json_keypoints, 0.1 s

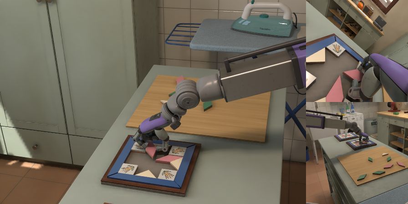R 756 218 21, 0 0 -100, 99 11 0, 10, tips 17 25 105, 17 69 105, 7 33 73, -8 29 66, -17 31 59. Base. Camera 286 1260 814, 35 -80 -48, -92 -38 -4
{"arm": {"points": [755.4, 218.0, 141.1, 740.5, 216.5, 21.1, 770.7, 219.8, 21.1], "thumb": [17.1, 25.2, 104.5], "index": [17.4, 68.8, 105.2], "middle": [7.0, 32.5, 72.9], "ring": [-7.6, 29.3, 66.2], "little": [-17.0, 30.5, 58.6]}, "base": [0.0, 0.0, 0.000]}

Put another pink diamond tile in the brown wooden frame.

{"arm": {"points": [754.4, 218.0, 137.3, 744.9, 216.1, 17.3, 764.8, 218.1, 17.3], "thumb": [17.2, 29.4, 103.0], "index": [17.5, 64.2, 103.5], "middle": [7.1, 32.5, 73.5], "ring": [-7.8, 29.6, 65.1], "little": [-16.4, 30.5, 59.1]}, "base": [0.0, 0.2, 0.000]}
